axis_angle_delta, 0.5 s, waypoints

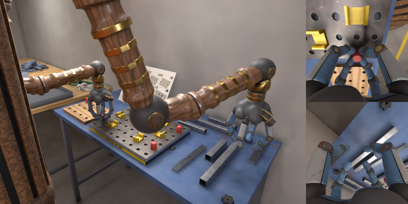R 574 -487 1005, 0 0 -100, 0 100 0, 59, tips 0 -40 179, 39 0 179, 0 40 179, -40 0 179. L 420 250 909, 0 0 -100, -71 -70 0, 23, tips 0 21 178, 21 0 179, 0 -21 179, -21 0 179. Base. Camera -163 -663 1454, 69 61 -39, 67 -74 1

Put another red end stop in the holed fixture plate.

right position: 0.0 0.0 0.0; rotation: -0.44 -0.90 -0.01 0.1; gripper: 6.0; thumb: 0.0 0.0 0.0; index: 0.0 0.0 0.0; middle: 0.0 0.0 0.0; ring: 0.0 0.0 0.0
left position: 0.0 0.0 -0.1; rotation: -0.28 -0.96 -0.07 0.1; gripper: 3.0; thumb: 0.0 0.5 0.0; index: 0.5 0.0 0.0; middle: 0.0 -0.4 0.1; ring: -0.5 0.0 0.1
base: 0.0 0.0 0.0
